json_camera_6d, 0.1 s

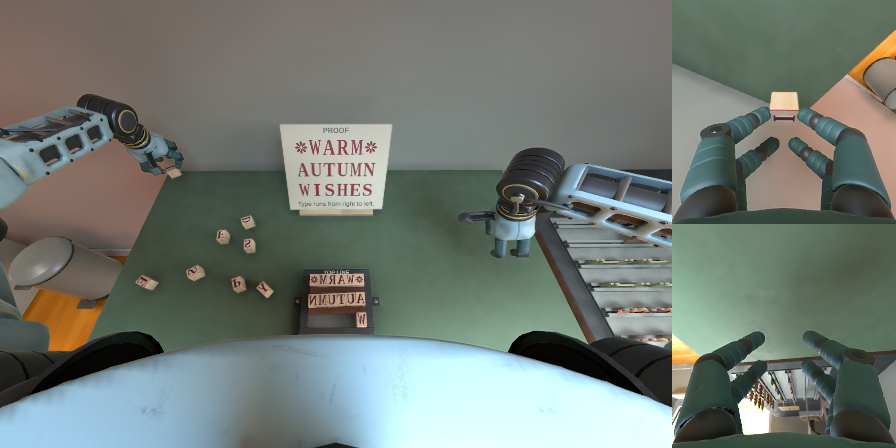R 381 38 515, 39 49 78, 12 -87 49, 39, tips 18 -27 131, 19 27 131, -19 28 131, -19 -27 131. L -504 -183 668, -20 16 97, -86 44 -25, 25, tips 18 21 131, 19 -21 131, -19 -13 129, -19 13 128. Base. Head 0 60. Camera 585, 0 -50 -87
{"right": {"position": [0.381, 0.038, 0.515], "rotation": [-0.914, 0.094, 0.394, 0.121, -0.865, 0.487], "gripper": 0.039, "thumb": [0.018, -0.027, 0.131], "index": [0.019, 0.027, 0.131], "middle": [-0.019, 0.028, 0.131], "ring": [-0.019, -0.027, 0.131]}, "left": {"position": [-0.504, -0.183, 0.668], "rotation": [0.470, 0.881, -0.052, -0.860, 0.444, -0.252], "gripper": 0.025, "thumb": [0.018, 0.021, 0.131], "index": [0.019, -0.021, 0.131], "middle": [-0.019, -0.013, 0.129], "ring": [-0.019, 0.013, 0.128]}, "base": [0.000, 0.000, 0.000], "head": [-0.001, 1.050]}

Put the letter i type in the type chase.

{"right": {"position": [0.381, 0.038, 0.515], "rotation": [-0.915, 0.093, 0.393, 0.120, -0.866, 0.485], "gripper": 0.039, "thumb": [0.018, -0.027, 0.131], "index": [0.019, 0.028, 0.131], "middle": [-0.019, 0.027, 0.131], "ring": [-0.019, -0.027, 0.131]}, "left": {"position": [-0.451, -0.150, 0.637], "rotation": [0.555, 0.832, -0.025, -0.798, 0.523, -0.299], "gripper": 0.011, "thumb": [0.018, 0.014, 0.129], "index": [0.019, -0.011, 0.128], "middle": [-0.019, -0.012, 0.128], "ring": [-0.019, 0.012, 0.128]}, "base": [0.000, 0.000, 0.000], "head": [0.001, 1.049]}
